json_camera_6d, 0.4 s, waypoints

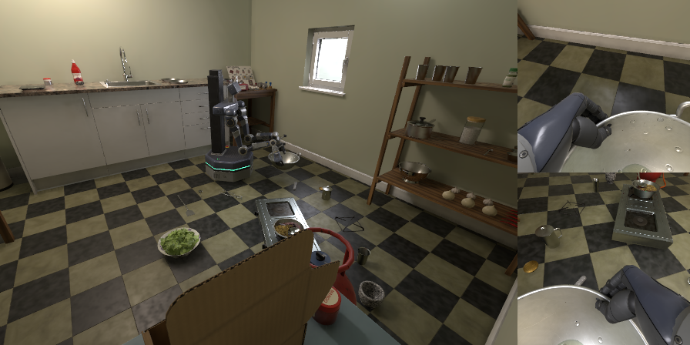R 242 -81 2434, 43 64 63, 1 70 -72, 0, tips 16 37 123, 21 50 125, 4 47 124, -12 47 122, -27 49 110. L 284 -215 2708, 33 94 2, -27 12 -95, 0, tips 16 -40 123, 21 -52 125, 4 -50 125, -12 -46 121, -27 -49 110. Base. Camera 1241, 3 -90 -44
{"right": {"position": [0.242, -0.081, 2.434], "rotation": [0.903, -0.316, -0.291, 0.012, 0.696, -0.717], "gripper": 0.000, "thumb": [0.016, 0.037, 0.123], "index": [0.021, 0.050, 0.125], "middle": [0.004, 0.047, 0.124], "ring": [-0.012, 0.047, 0.122], "little": [-0.027, 0.049, 0.110]}, "left": {"position": [0.284, -0.215, 2.708], "rotation": [0.903, -0.311, -0.297, -0.274, 0.117, -0.955], "gripper": 0.000, "thumb": [0.016, -0.040, 0.123], "index": [0.021, -0.052, 0.125], "middle": [0.004, -0.050, 0.125], "ring": [-0.012, -0.046, 0.121], "little": [-0.027, -0.049, 0.110]}, "base": [0.000, 0.000, 0.000]}

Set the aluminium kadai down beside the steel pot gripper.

{"right": {"position": [0.242, -0.083, 2.431], "rotation": [0.904, -0.324, -0.279, 0.025, 0.691, -0.723], "gripper": 0.000, "thumb": [0.021, 0.080, 0.096], "index": [0.018, 0.021, 0.108], "middle": [0.005, 0.035, 0.117], "ring": [-0.012, 0.047, 0.122], "little": [-0.027, 0.049, 0.110]}, "left": {"position": [0.285, -0.217, 2.708], "rotation": [0.902, -0.315, -0.296, -0.273, 0.115, -0.955], "gripper": 0.000, "thumb": [0.022, -0.084, 0.094], "index": [0.018, -0.026, 0.110], "middle": [0.005, -0.036, 0.117], "ring": [-0.011, -0.041, 0.118], "little": [-0.027, -0.049, 0.110]}, "base": [0.033, 0.004, -0.201]}
